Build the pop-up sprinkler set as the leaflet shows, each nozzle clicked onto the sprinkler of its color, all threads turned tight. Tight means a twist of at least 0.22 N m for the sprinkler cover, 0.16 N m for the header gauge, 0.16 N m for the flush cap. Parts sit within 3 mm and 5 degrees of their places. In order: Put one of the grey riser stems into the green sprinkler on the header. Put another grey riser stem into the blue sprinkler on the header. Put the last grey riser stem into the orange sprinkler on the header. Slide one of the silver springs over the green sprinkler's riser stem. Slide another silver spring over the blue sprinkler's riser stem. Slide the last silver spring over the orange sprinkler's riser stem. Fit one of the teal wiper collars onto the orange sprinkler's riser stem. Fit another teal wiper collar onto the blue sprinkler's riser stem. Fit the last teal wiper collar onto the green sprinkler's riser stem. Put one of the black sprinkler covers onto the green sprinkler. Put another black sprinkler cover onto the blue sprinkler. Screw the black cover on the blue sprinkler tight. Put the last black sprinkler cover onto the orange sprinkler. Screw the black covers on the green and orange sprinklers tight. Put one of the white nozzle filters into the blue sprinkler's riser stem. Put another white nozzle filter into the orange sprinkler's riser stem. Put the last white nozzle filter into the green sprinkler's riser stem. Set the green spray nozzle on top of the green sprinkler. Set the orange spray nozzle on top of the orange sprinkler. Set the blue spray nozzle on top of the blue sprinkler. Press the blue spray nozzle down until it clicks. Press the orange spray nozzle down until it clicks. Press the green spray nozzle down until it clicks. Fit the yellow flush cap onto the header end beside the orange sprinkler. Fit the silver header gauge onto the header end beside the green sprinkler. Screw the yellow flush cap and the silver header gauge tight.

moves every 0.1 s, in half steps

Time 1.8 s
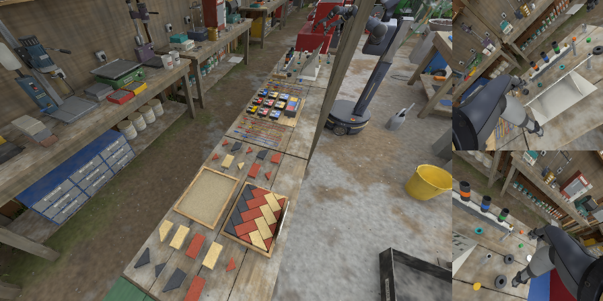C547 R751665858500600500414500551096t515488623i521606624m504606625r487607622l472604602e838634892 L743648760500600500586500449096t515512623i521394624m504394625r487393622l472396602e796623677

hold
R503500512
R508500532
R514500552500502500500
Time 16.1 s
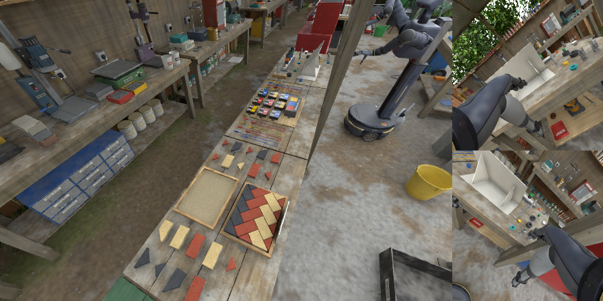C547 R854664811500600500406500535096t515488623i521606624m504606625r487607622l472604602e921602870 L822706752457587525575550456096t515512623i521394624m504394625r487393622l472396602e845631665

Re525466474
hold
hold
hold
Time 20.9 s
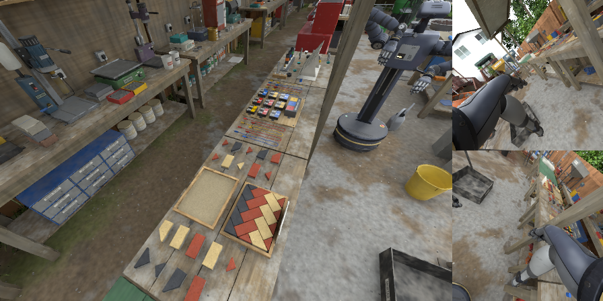C547 R805664634500600500436500423096t515488623i521606624m504606625r487607622l472604602e776597719 L851706585462587467566550556096t515512623i521394624m504394625r487393622l472396602e941631578

hold
hold
hold
R500494500e500494500 L500494500e500494500
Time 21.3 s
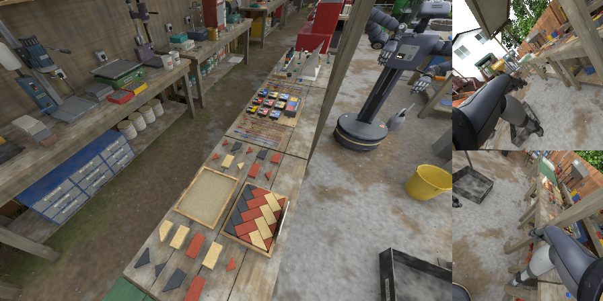C547 R805664634500600500436500423096t515488623i521606624m504606625r487607622l472604602e776597719 L851706585462586467566550556096t515512623i521394624m504394625r487393622l472396602e941631578

R501484498e500482500 L501484498e500482500
R500472500e500470500 L500470500e500472500
R499460502e500462500 L499460502e500462500
R499452502e499458502 L499454502e502456501
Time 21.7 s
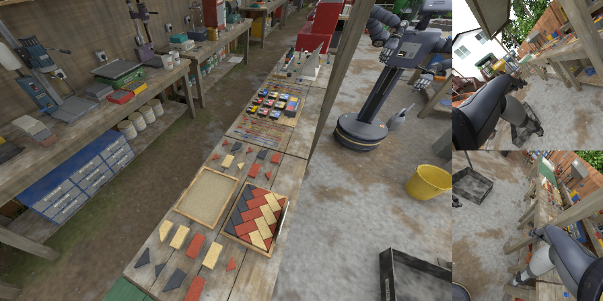C547 R805658634500600500436500423096t515488623i521606624m504606625r487607622l472604602e776592719 L851699585462587467566550556096t515512623i521394624m504394625r487393622l472396602e941625578

R500446500e501456503 L500446500e505450504
R500452500e502458501 L501452498e504452502
R502458501e500460500 L502460501e500458500
R500460500e500460500 L500460500e500460500
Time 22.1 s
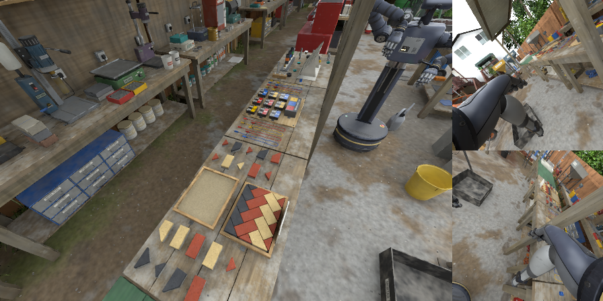C547 R805647634500600500436500423096t515488623i521606624m504606625r487607622l472604602e776582719 L851689585462587467566550556096t515512623i521394624m504394625r487393622l472396602e942615579

R500460500e500460500 L500458500e500460500
R500462500e500460500 L500460500e500462500
R500462500e500460500 L500462500e500462500
R500462500e500460500 L500462500e498462499
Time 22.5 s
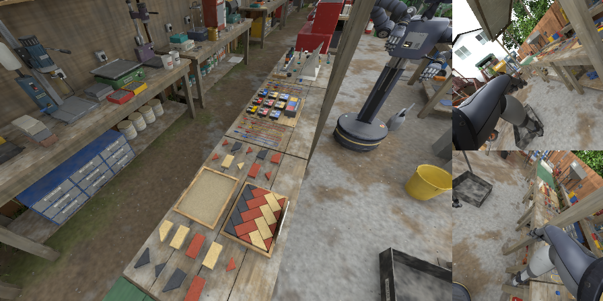C547 R805639634500600500436500423096t515488623i521606624m504606625r487607622l472604602e776573719 L851680585462587467566550556096t515512623i521394624m504394625r487393622l472396602e942606579

R500460500e500460500 L500460500e498460499
R500460500e500460500 L500460500e500460500
R500460500e500460500 L500460500e500460500
R500462500e500460500 L500462500e498462499
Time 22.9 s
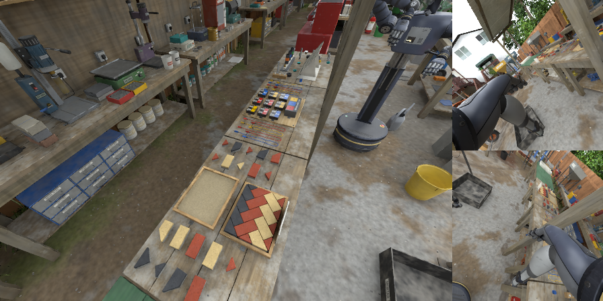C547 R805630634500600500436500423096t515488623i521606624m504606625r487607622l472604602e776564719 L851671585462587467566550556096t515512623i521394624m504394625r487393622l472396602e942597579

R500462500e500460500 L500462500e498462499
R501460503e500460500 L500460500e500460500
R501458503e500460500 L500460500e500460500
R500462500e498460499 L502462501e500462500
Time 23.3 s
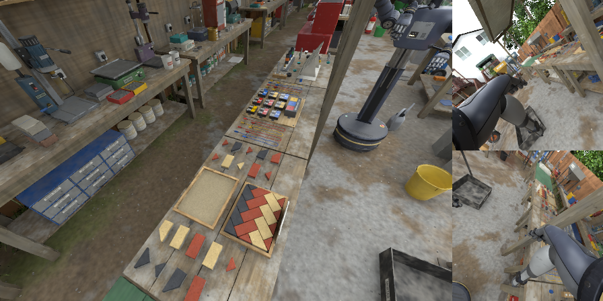C547 R805621634500600500436500423096t515488623i521606624m504606625r487607622l472604602e776555719 L851662585462587467566550556096t515512623i521394624m504394625r487393622l472396602e942588579

R500468500e499460497 L502468501e496466498
R500480500e500468496 L500478500e495476498
R500492500e499486497 Le496488498
hold
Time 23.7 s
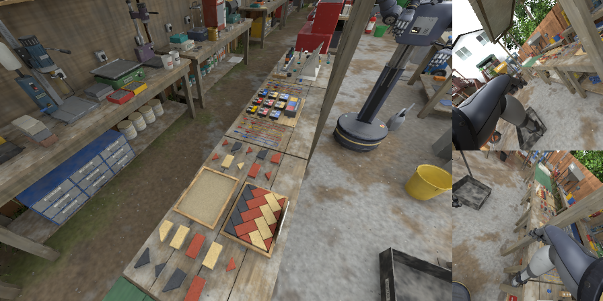C547 R805616634500600500436500423096t515488623i521606624m504606625r487607622l472604602e776549718 L851658585462587467566550556096t515512623i521394624m504394625r487393622l472396602e941583578

hold
hold
hold
hold
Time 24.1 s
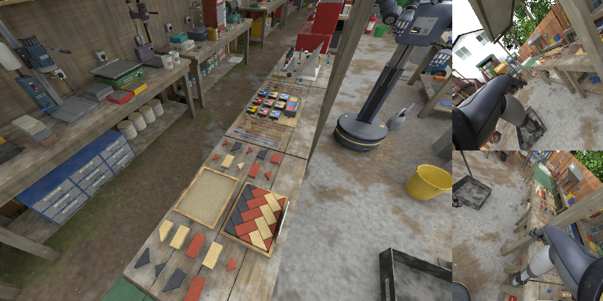C547 R805616634500600500436500423096t515488623i521606624m504606625r487607622l472604602e776549719 L851658585462587467566550556096t515512623i521394624m504394625r487393622l472396602e941583578

L501498498
L507498490499498497500
L516496479495496496500
L526494468494496493500e538498508
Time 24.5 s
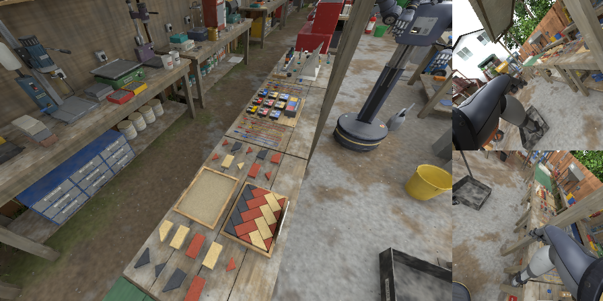C547 R805616634500600500436500423096t515488623i521606624m504606625r487607622l472604602e776549719 L853657581465587465566550556096t515512623i521394624m504394625r487393622l472396602e943582579

L537492457493494490500e553500513
L547492449493492490500e562500519
L553490445493490490500e571502523
L559490441494490489500e577508528
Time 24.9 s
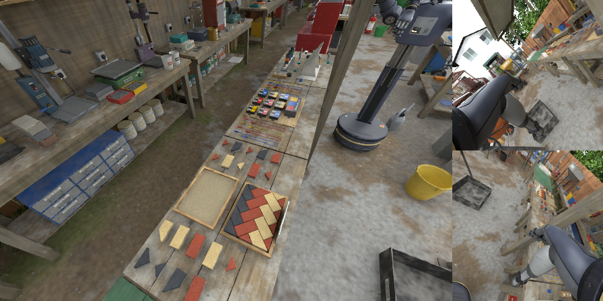C547 R805616634500600500436500423096t515488623i521606624m504606625r487607622l472604602e776549719 L864655570474587458566548558096t515512623i521394624m504394625r487393622l472396602e957582583

R500498500 L565492444496490489500e586516534
L568492447498492490500e587526541
L570494452499492493500e587536546
L568498461500492496500e585548549
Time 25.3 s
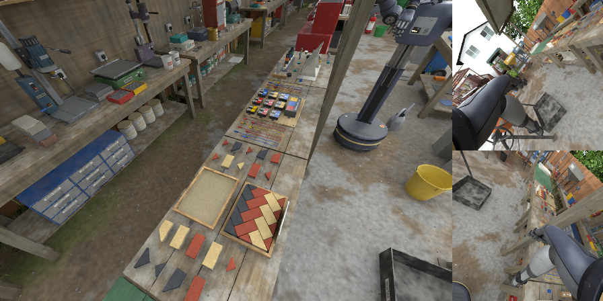C547 R805616634500600500436500423096t515488623i521606624m504606625r487607622l472604602e776549719 L880654558482588456565544562096t515512623i521394624m504394625r487393622l472396602e976588592

L565502468501492498500
L558506478499492502500
L550512487500492504500
L537518497502490505500
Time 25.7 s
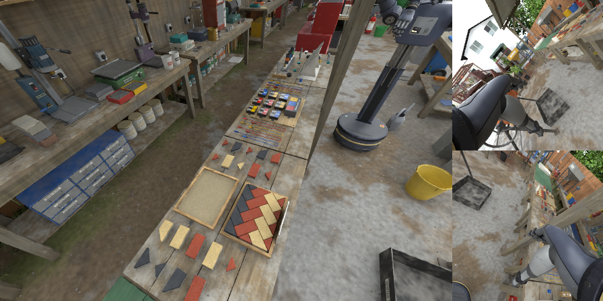C547 R805616634500600500436500423096t515488623i521606624m504606625r487607622l472604602e776549719 L892656554483588456560545566096t515512623i521394624m504394625r487393622l472396602e992605604

L524522504501490507500e525594542
L507526514501492507500e515610540
L488524521503496508500e497610531
L475522526503498508500e484598521
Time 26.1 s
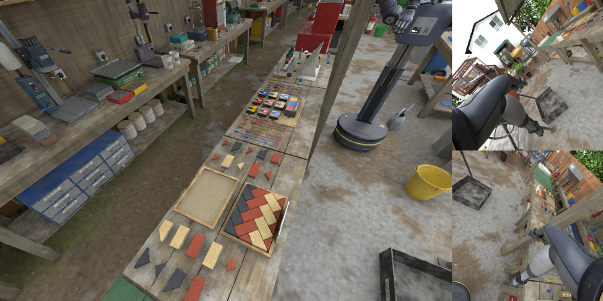C547 R805616634500600500436500423096t515488623i521606624m504606625r487607622l472604602e776549719 L892662558480588456554547570096t515512623i521394624m504394625r487393622l472396602e995627612

L463518529505500509500e474592514
L456510530505504509500e465584510
L451506531503506508500e462572507
L451502531501506507500e462562502
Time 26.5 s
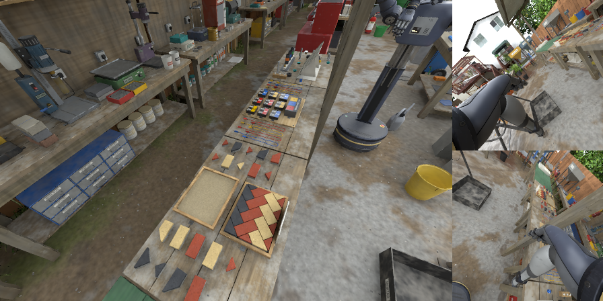C547 R805616634500600500436500423096t515488623i521606624m504606625r487607622l472604602e776549719 L881664564473587459553548569096t515512623i521394624m504394625r487393622l472396602e988646614

L457496527502508505500e463550499
L463496523502508505500e470538499
L472496518500506504500
L482496510
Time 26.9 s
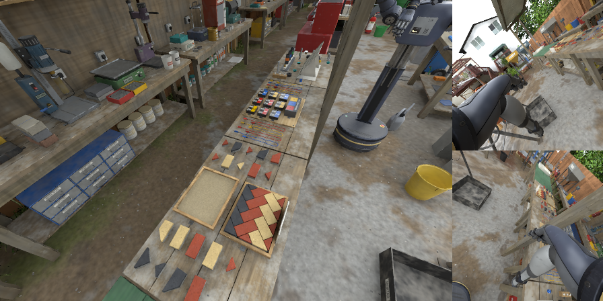C547 R805616634500600500436500423096t515488623i521606624m504606625r487607622l472604602e776549719 L874663569469587461555550567096t515512623i521394624m504394625r487393622l472396602e981655614

L491498505
hold
hold
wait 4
L499498502
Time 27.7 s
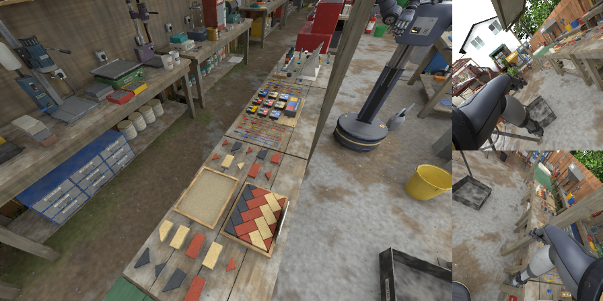C547 R805616634500600500436500423096t515488623i521606624m504606625r487607622l472604602e776549719 L873663569469587461555550567096t515512623i521394624m504394625r487393622l472396602e979656614

hold
hold
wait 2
R507504499500502496500
R516508498499504487500
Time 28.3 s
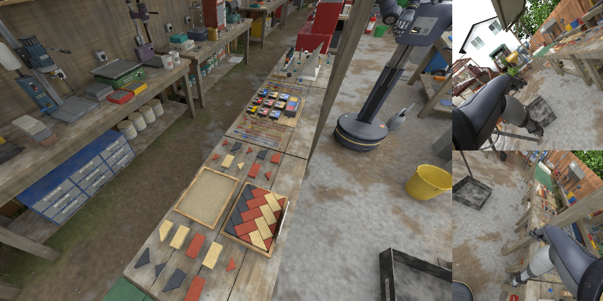C547 R806617634503600500435502424096t515488623i521606624m504606625r487607622l472604602e776549718 L873663570468587461555550567096t515512623i521394624m504394625r487393622l472396602e979656614

R525514498496504479500
R532518497495508472500
R543520497498512462500
R554520496499516453500
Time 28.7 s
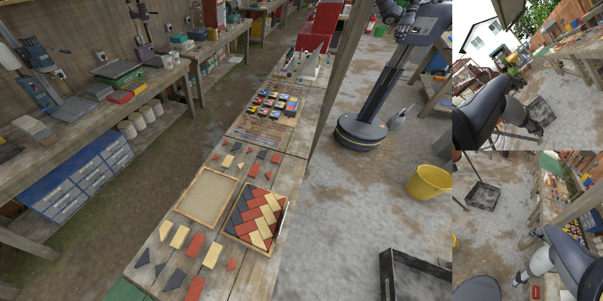C547 R816621633528596496432517428096t515488623i521606624m504606625r487607622l472604602e773553717 L873663570468587461555550567096t515512623i521394624m504394625r487393622l472396602e979656614

R562518495498520446500
R568512495499524438500
R571506497504528432500
R574498496508532424500
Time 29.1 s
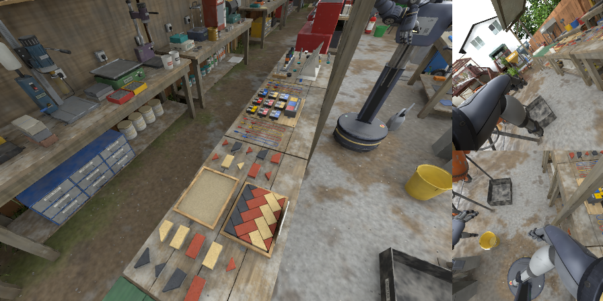C547 R833622632568573488436551443096t515488623i521606624m504606625r487607622l472604602e768560715 L873663569468587461555550567096t515512623i521394624m504394625r487393622l472396602e979656614

R572488495514538416500
R565476492518544412500
R556464488525550406500e467560500
R544456485534552401500e468566499 L502500501
